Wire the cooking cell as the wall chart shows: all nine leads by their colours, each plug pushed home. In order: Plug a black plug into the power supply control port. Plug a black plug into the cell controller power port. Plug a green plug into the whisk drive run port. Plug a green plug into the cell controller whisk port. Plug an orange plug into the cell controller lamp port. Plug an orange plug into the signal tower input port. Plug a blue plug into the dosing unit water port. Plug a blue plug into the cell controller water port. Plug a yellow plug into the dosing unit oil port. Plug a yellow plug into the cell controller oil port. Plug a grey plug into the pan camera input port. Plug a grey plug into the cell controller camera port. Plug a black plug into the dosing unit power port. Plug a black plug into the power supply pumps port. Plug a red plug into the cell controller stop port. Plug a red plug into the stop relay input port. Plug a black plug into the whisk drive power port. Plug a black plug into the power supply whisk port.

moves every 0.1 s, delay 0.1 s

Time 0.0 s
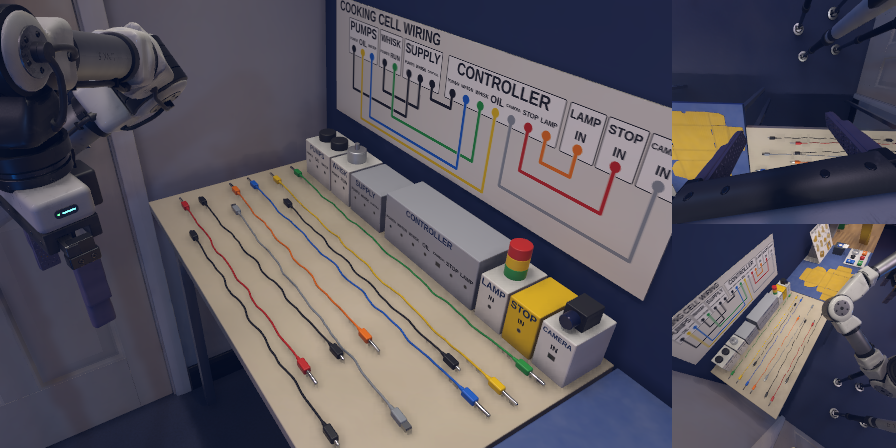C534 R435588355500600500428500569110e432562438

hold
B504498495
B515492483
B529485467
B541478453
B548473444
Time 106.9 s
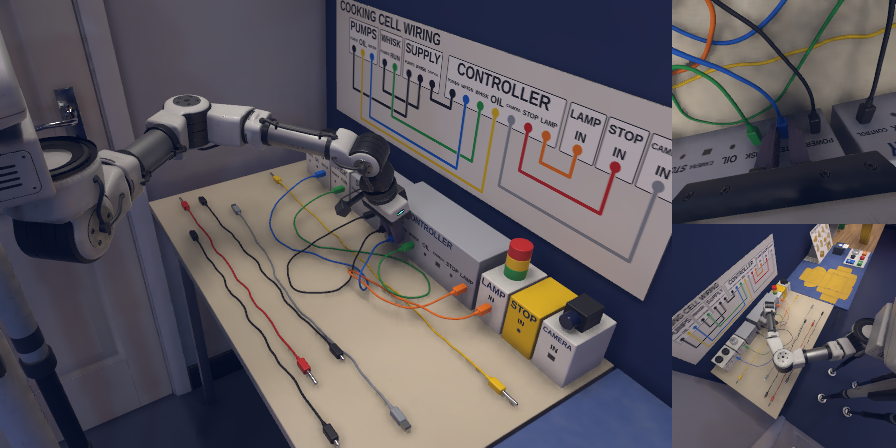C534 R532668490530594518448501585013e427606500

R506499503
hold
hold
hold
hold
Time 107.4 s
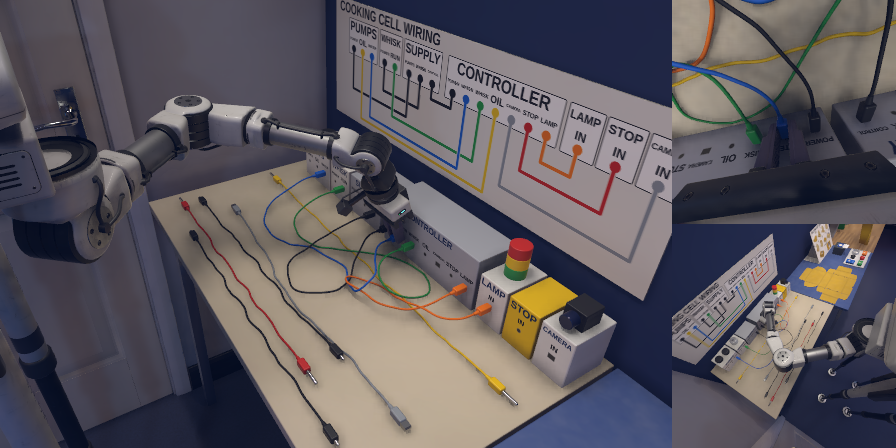C534 R532668490529594518448501585013e428606500

hold
hold
hold
R503499502
R501499500501500498514
R500499500501500498511
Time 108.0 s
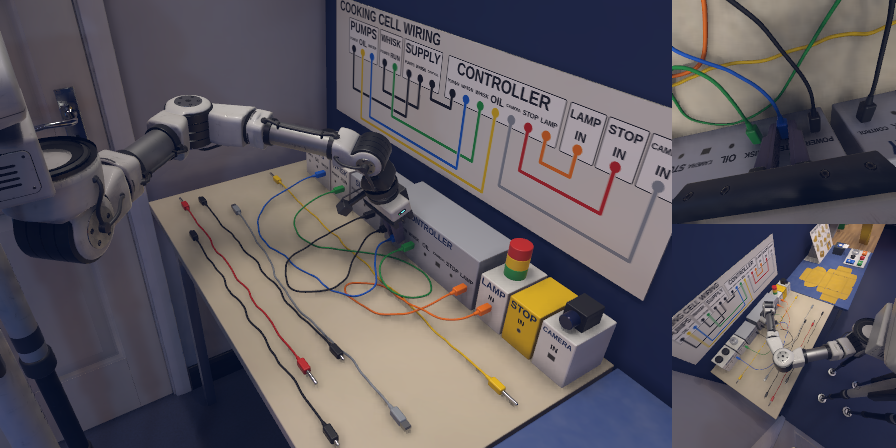C534 R532668490530594518448501585013e427606500

hold
hold
hold
hold
R499498500
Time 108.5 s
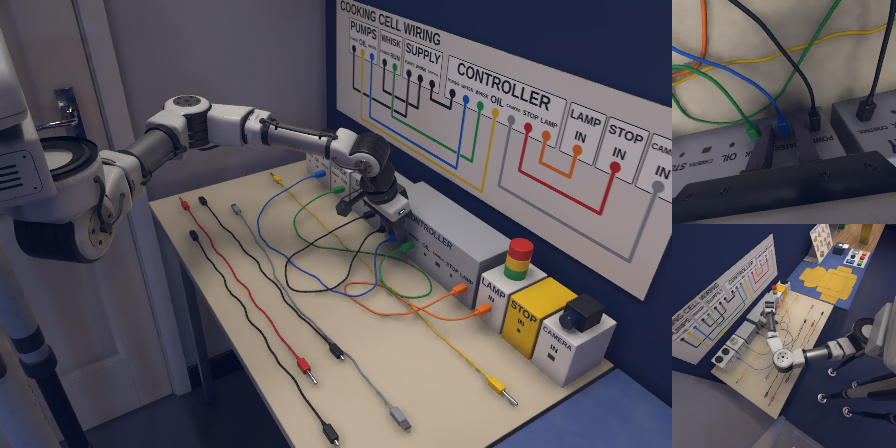C534 R532668490531593518448501585027e427606500

R494489499
R488478499500499500500
R481469503500495500500e483480503
R476466509500489500500
R472473518500484500500
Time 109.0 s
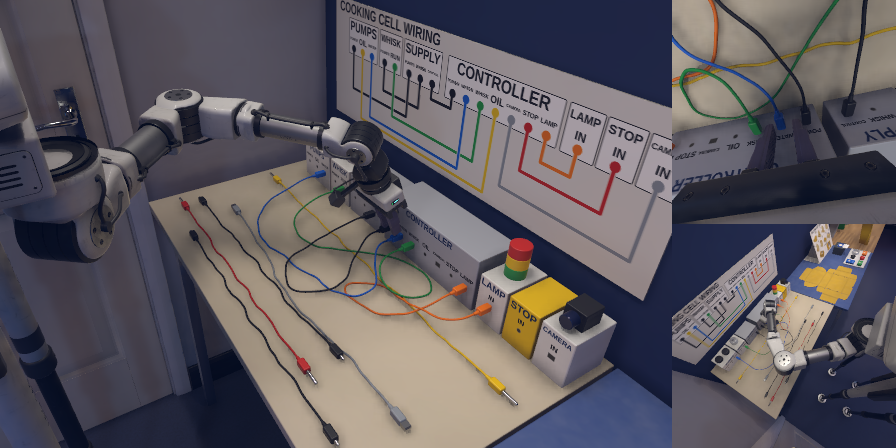C534 R526658491531593520444501583024e420599501

R470483526500482501500
R471492533500481501500e478491502
R472497536500480500500e479492501
R472500537499480500500
R472500536499480500500
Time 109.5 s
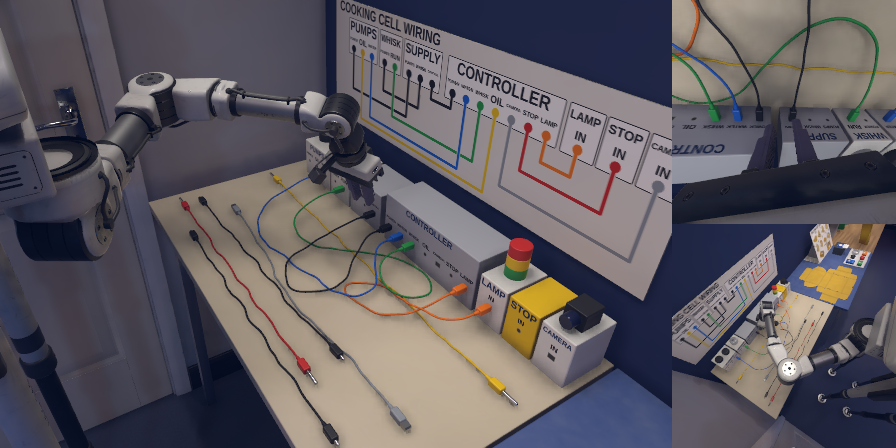C534 R511652506522593529419501559024e408596502

R472500536500480501500
R472500535500481501500e484496500
R472500536500481500500e485497500
R472499536500480500500e487498500
R472500535500480500500e487498499
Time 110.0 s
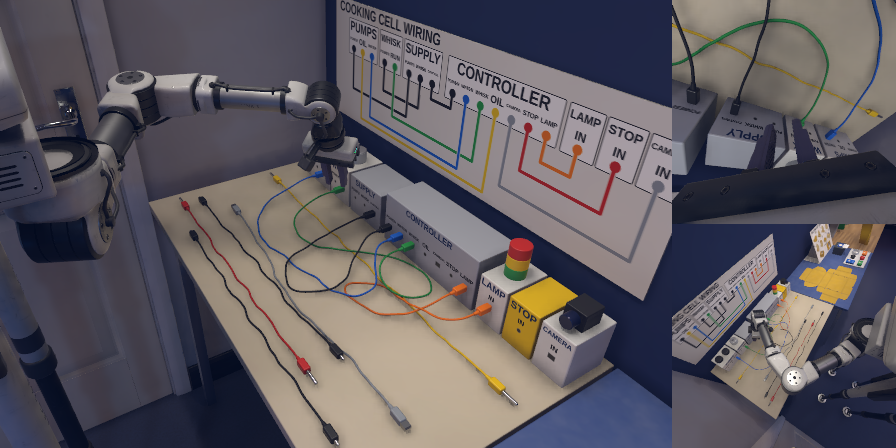C534 R496652525511594533404501528024e400595503

R472500535500481500500
R472500535500481501500
R472499535500480501500
R472500535500480500500e495500500
R472501535500481500500e494497499
